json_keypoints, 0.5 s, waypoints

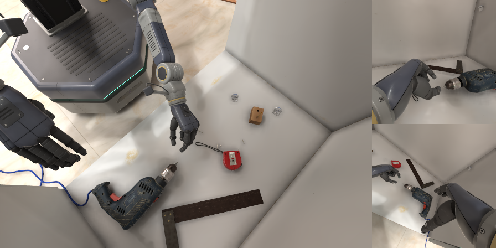R 446 -212 436, 0 0 -100, 100 0 0, 96, tips 15 -12 123, 21 106 124, 4 106 125, -13 107 122, -28 104 102. L 587 -26 200, 31 -62 -72, -94 -8 -33, 13, tips 16 -27 124, 16 -66 125, 6 -43 74, -10 -40 66, -22 -39 60. Camera 718 -102 828, -25 22 -94, 70 72 -2
{"right": {"points": [446.4, -212.5, 556.4, 388.1, -212.3, 436.5, 504.1, -212.4, 436.3], "thumb": [14.9, -12.0, 123.1], "index": [21.1, 105.6, 124.2], "middle": [3.9, 106.3, 125.3], "ring": [-12.6, 106.7, 121.6], "little": [-28.2, 104.3, 102.2]}, "left": {"points": [550.4, 48.2, 286.8, 571.9, -27.2, 194.6, 602.5, -24.6, 205.4], "thumb": [15.6, -27.0, 124.3], "index": [15.7, -65.5, 125.2], "middle": [6.4, -43.5, 74.0], "ring": [-10.0, -40.2, 66.0], "little": [-21.5, -38.9, 59.5]}}

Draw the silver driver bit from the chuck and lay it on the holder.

{"right": {"points": [446.3, -212.5, 556.4, 388.1, -212.3, 436.5, 504.1, -212.3, 436.3]}, "left": {"points": [563.8, 36.9, 254.7, 587.2, -39.7, 164.1, 615.7, -37.1, 174.3], "thumb": [15.1, -28.4, 124.3], "index": [15.4, -65.0, 125.4], "middle": [6.2, -43.5, 74.3], "ring": [-10.0, -40.1, 66.2], "little": [-21.0, -39.0, 59.9]}}
